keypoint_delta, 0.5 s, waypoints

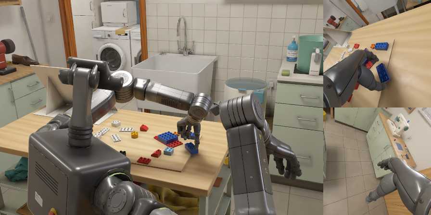R 235 455 687, 0 100 0, 87 0 49, 96, tips 15 -12 123, 21 106 124, 4 106 125, -13 107 122, -28 104 102. L 105 636 1241, 0 100 0, 36 0 -93, 73, tips 15 -3 125, 24 -90 126, 7 -91 126, -10 -40 66, -21 -39 60. Base. Camera 687, -1 36 93, 100 3 0

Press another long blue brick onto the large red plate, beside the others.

R500500500 L499516499498501504502501496t500500500i500500500m500500500r500500500l500500500 B500500500
